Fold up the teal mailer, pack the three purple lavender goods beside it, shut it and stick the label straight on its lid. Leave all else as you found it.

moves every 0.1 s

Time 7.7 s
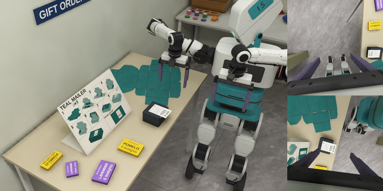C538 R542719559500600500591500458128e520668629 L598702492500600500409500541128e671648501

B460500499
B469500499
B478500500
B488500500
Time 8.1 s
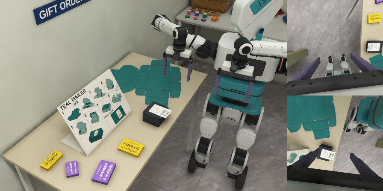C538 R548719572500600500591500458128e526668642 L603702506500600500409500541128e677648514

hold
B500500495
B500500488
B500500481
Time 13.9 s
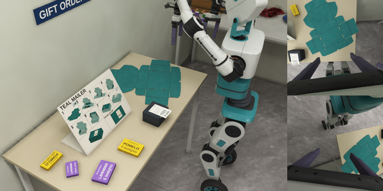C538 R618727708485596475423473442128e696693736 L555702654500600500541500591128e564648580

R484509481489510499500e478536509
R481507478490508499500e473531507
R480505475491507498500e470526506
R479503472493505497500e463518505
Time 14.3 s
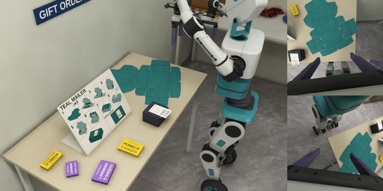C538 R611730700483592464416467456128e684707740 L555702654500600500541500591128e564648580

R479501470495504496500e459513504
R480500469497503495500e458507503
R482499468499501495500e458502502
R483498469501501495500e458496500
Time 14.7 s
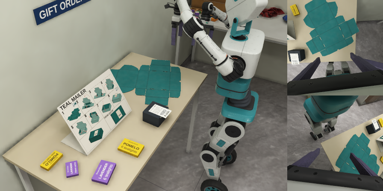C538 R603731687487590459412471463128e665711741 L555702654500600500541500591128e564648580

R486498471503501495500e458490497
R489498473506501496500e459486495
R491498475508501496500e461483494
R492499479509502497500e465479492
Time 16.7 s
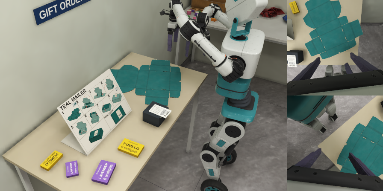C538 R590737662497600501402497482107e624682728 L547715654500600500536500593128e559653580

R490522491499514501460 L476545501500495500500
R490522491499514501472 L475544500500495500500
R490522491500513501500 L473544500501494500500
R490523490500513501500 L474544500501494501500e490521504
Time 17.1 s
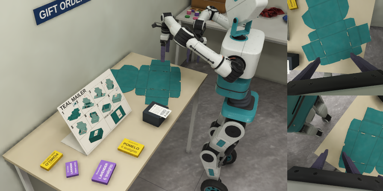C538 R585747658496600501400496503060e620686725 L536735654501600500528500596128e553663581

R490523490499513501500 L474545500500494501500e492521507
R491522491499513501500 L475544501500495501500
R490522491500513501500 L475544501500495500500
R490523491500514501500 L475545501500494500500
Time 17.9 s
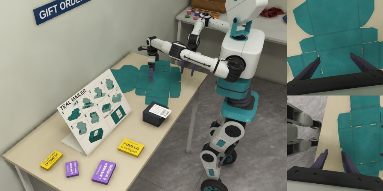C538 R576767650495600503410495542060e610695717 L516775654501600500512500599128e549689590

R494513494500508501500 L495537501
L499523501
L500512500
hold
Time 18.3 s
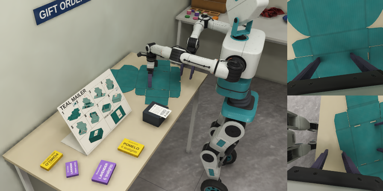C538 R575770648495600503413494549060e608697715 L515784655500600500511500599128e549695592

hold
hold
hold
hold
R497500501
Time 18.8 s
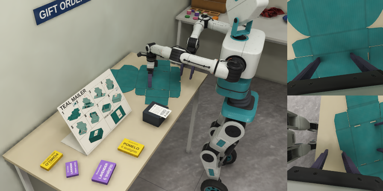C538 R575770648494600503413494549060e608697715 L515784655500600500511500599128e549695592

R496500502
hold
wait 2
R499502501 L501510500500501500500
R499504501 L502509500500503500500
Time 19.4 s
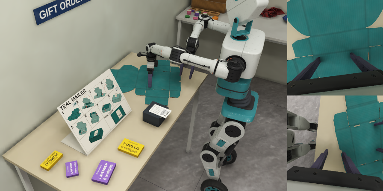C538 R575770649494600503413494549060e608697715 L515784655499600500511500599128e549695592

R499505500 L504508501500506499500
R499504500 L506508502500509499500
R499503500 L509508502500510500500
R500504500 L510508503500512500500
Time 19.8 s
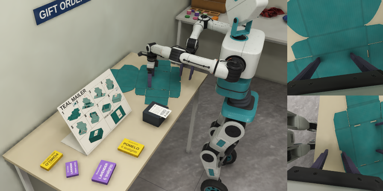C538 R574771649494600503413494549060e608698715 L516784655499600500519500598128e549695591

R500504500 L512508503500513499500
R500504500 L512508503500513499500e500500502
R499504501 L513508503500513499500e500499502
R499504501 L513508504499512499500e502500502
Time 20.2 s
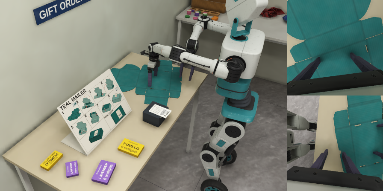C538 R575773648495600503413494549060e608699715 L518784656499600501533500594128e549693591

R499503501 L513508503499511498500
R500504500 L513508502499510498500
R499504500 L510508502500507499500
R499503500 L508508501500505499500
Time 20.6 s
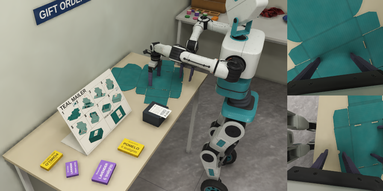C538 R575774649495600503413494549060e608700715 L522784657499600500546500589128e549693591

hold
R500501500
L505508500
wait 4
R500501500
hold
hold
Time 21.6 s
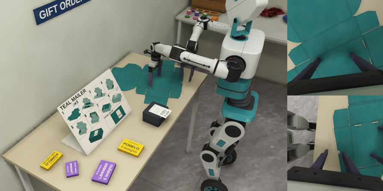C538 R575775648495600503413494549060e608700715 L522784658499600500547500588128e549692591

R500500501
hold
R501500513499498499500
R502500536499494498500
R504501552499492498500
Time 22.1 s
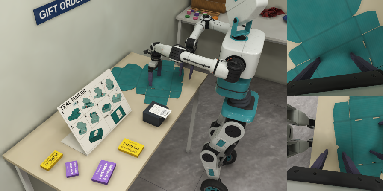C538 R575775655496600502411495545060e613700720 L522784658499600500547500588128e549692591

R505501557499491498500
R505501557499491497500
R504501556500491497500e537496523
R504501556500491497500e535495519
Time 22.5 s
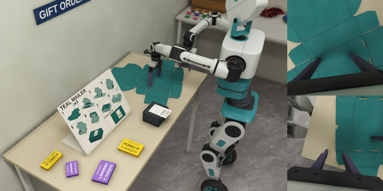C538 R578775683499600500405499531060e631699733 L522784658499600500547500588128e549692591

R504501556500491497500e534497516
R504508552500492498500e528502511
R503521543500493498500e520508507
R502525529500495498500e509507503 L505507500501502498500
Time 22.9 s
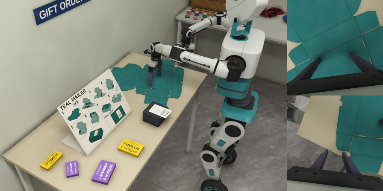C538 R580781704503600499402503520060e643700738 L522784658499600501548500588128e549692591

R501518513e503504501 L505505500504502497500
R499509501e500504500 L504504500505501496500
R498505495
R499503492500501500500
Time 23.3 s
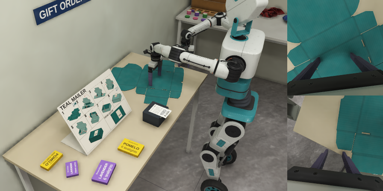C538 R580784705503600500402503519060e644702739 L523783658501600503549497587128e548692589

R502503487500502500500
R506503484499503500500
R510503483499504499500
R513503482498504499500
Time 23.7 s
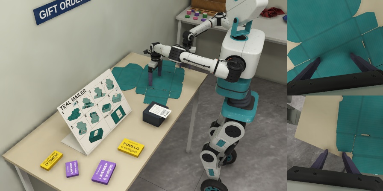C538 R582784701502600500403502525060e644702739 L523783657501600503549497587128e548692589

R514503479498505499500
R514503478499506499500
R514502478498506498500
R513502477498505498500
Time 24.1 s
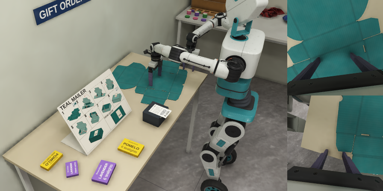C538 R588784693502600500407501536060e644703739 L523783657501600502549497587128e548692589

R512502478498505499500
R512502478498505499500 L502506502504500498500
R510502480498505498500
R508502482498504498500
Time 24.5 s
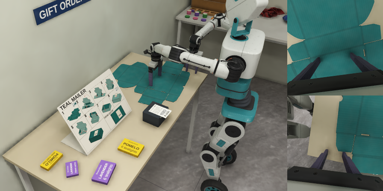C538 R592784685502600500410501544060e643703738 L523783657501600503549497587128e548692589

R507502484498503499500
R505501489498502499500
R504498495
R500489493 L501507503501500499500
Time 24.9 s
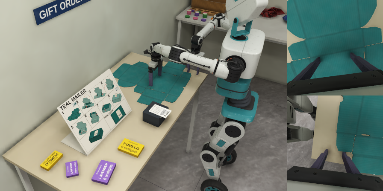C538 R595783682502600499412503547060e642704738 L523783657501600502548497587128e548692589

R494476483500499501500e485488495 L501509503499500500500
R486476471501499502500e469486488 L501509503499501501500
R477488461501500502500 L501508501500501500500
R471497455501501503500
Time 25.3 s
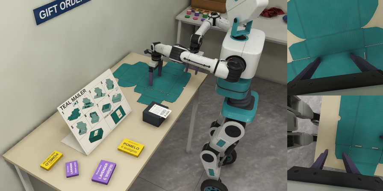C538 R587776668499600500411499546060e630700733 L523784658500600500548500587127e549692591

R469500454501500503500
R470503454501500503500
R471510455501500503500
R478511466
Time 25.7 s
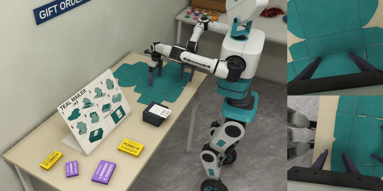C538 R575778648496600503411495546060e609702717 L523784658500600500548500587127e549692591

R489506485
R496502498
hold
hold
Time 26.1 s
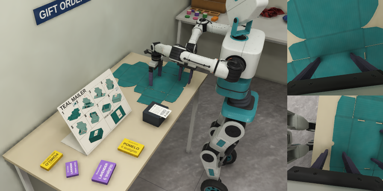C538 R573779646495600503412494546060e606703713 L523784658500600500548500587127e549692591

hold
R500503502500499500500 L500502498500498500500
R500505504500497500500 L498497495500495500500
R499506503 L496496490
R500507500 L496498489
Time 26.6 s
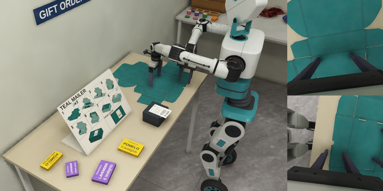C538 R573780647495600502410494544060e607704714 L522783655500600500545500589128e548691589

R500508500 L497506492
R499508501 L499512497
R497507502 L500514500
R495507502 L500518500
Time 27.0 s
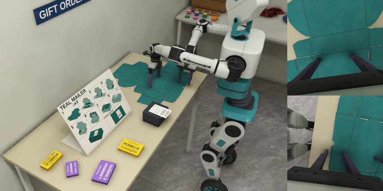C538 R573783647495600502410494544060e607705714 L521784654499600500545500590128e547691588

R493505503
R492503504
R490503505
R488502506
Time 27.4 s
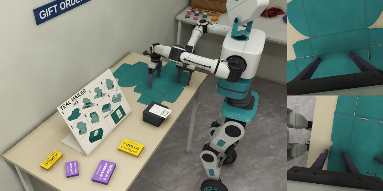C538 R571784648496600502410495544061e607706713 L521784654499600500545500590128e547692588

R487501506
R488500506
R488498506 L501519499
R489495504
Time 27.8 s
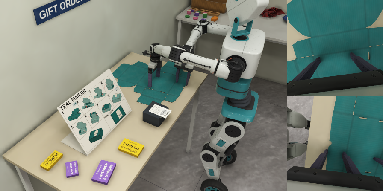C538 R570784649497600502410496543061e607706713 L521784654499600500544500590128e547692588

R489492504
R489491504
R489491504
R489491504
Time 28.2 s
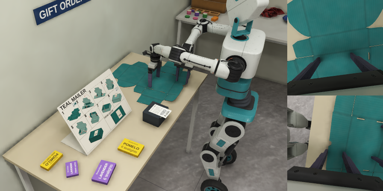C538 R569781649497600502410497543062e607704714 L521784654499600501544500590128e547692588

R488491504
R488492504
R488492504
R488493504
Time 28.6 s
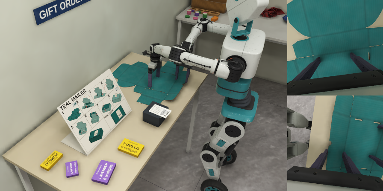C538 R569778650497600502410497543062e607703714 L521784654499600501544500590128e547692588

R488493504
R490495503501501503484e500491501
R504500499502501506500e502493503
R520506495503501509469
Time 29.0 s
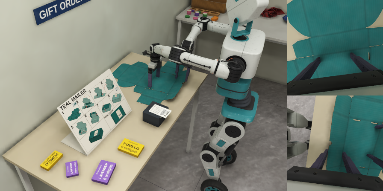C538 R569776650494600503410493543060e607700714 L521784654499600501544500590128e547692588

R526515499504501510500
R521521506505501509477
R513516512503500506500
R506507515502500504500
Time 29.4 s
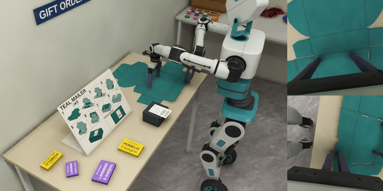C538 R579783651481598509412479543020e610703717 L521784654499600501544500590128e547692588

R499501517502500504500
R495497516503500506500
R494492510505500509500
R493486506506500511500
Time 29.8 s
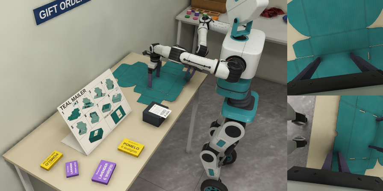C538 R579781657471595513415468542021e613702720 L521784654499600501544500590128e547692588

R489482507
R485480509502501503500
R479479512
R474480514
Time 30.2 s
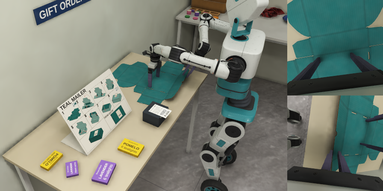C538 R575773659466593517417462540021e613697721 L520784654499600501543500590127e547692588

R469484518 L504519498499501498500
R467489520
R467496520
R468502520e504498504
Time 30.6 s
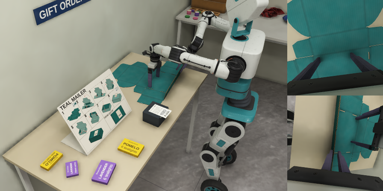C538 R563767666465592517417461541021e616694723 L520784654499600501543500590127e547692588

R471510520e502502502
R474517518e501507502
R480521515
R486520512
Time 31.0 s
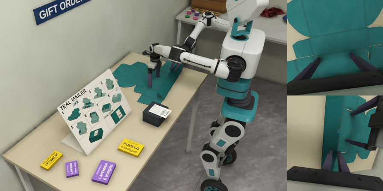C538 R554771672465592517417461541020e616696724 L520784654499600501543500590127e547692588

R492514508
hold
hold
hold
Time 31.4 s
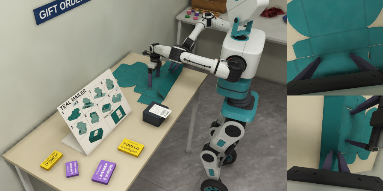C538 R552774673464592516417461540020e617697724 L520784654499600501543500590127e548692588

hold
hold
hold
hold
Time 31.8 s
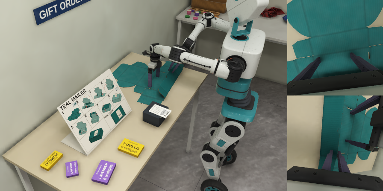C538 R552774673464592516418460540020e617697724 L520784654499600501543500590127e548692588

R497499506501499499500
R497490508500499498540
R499475516498505498500
R500466525494513498500 L504518498
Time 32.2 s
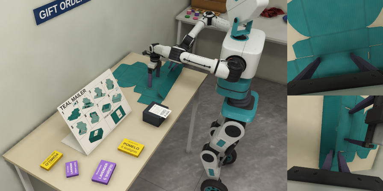C538 R552768677466593516418463542022e619694726 L520784654499600501543500590127e547692588

R493477532490525500500 L504515498
R485494537488534501500 L504511498500501500500
R480504537487538502500 L504508498501501503500
R479505536487539503500e504507503 L504506498503501507500
